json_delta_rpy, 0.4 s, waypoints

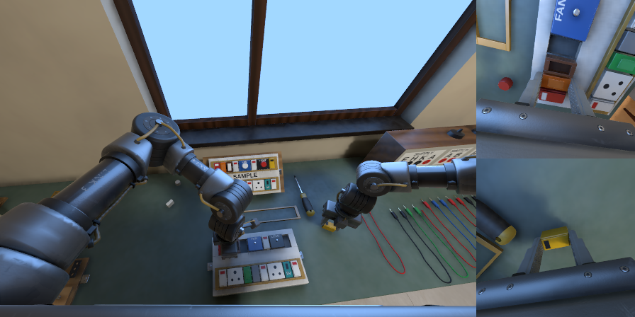R 390 -359 30, 0 0 -100, -41 -91 0, 43. L 304 32 56, 0 1 -100, -99 -11 0, 43. Base. Head 0 48. Camera 126 1 705, 67 0 -74, 0 -100 0

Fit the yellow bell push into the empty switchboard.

{"right": {"position": {"x": 1.2, "y": -0.8, "z": -1.1}, "rotation": {"roll": 0.1, "pitch": 0.1, "yaw": 0.0}, "grip": 0.36}, "left": {"position": {"x": 0.4, "y": -0.8, "z": 0.4}, "grip": 0.53}, "base": {"forward": -0.2, "left": 0.0, "turn_left": 0.0}, "head": {"pan": -0.1, "tilt": 0.0}}
